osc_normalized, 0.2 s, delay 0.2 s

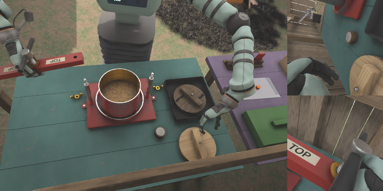R 551 -255 251, -7 41 -91, 99 17 0, 7, tips 13 28 101, 18 52 102, 3 45 103. L 649 377 112, 52 12 -85, -30 95 -5, 50, tips 13 -8 105, 18 -70 105, 3 -71 106. Base. Camera 931 62 775, -52 6 -85, -5 99 10

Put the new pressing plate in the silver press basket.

[0.000, -0.002, -0.001, 0.000, 0.000, 0.000, 1.00, 0.000, 0.000, 0.000, 0.000, 0.000, 0.000, 0.000, 0.000, 0.000, 0.016, 0.003, -0.001, 0.005, -0.003, -0.007, -0.26, 0.000, 0.000, 0.000, 0.000, 0.000, 0.000, 0.000, 0.000, 0.000, 0.000, 0.000, 0.000]
